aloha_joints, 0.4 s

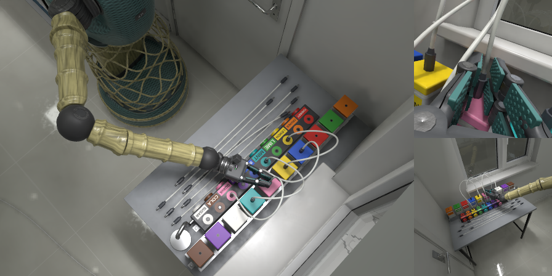R joints 111 37 43 90 -37 38 153, 1035 -192 184, 93 36 0, 36 -93 0, 14. Torso joints 562. Base. Camera 1115 -549 1630, -23 22 -95, 74 67 -2
[1.929, 0.638, 0.745, 1.564, -0.649, 0.656, 2.669, 0.13, 0.562, 0.000, 0.000, 0.000]

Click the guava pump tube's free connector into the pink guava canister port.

[1.931, 0.639, 0.745, 1.566, -0.648, 0.655, 2.669, 0.26, 0.563, 0.000, 0.000, 0.000]
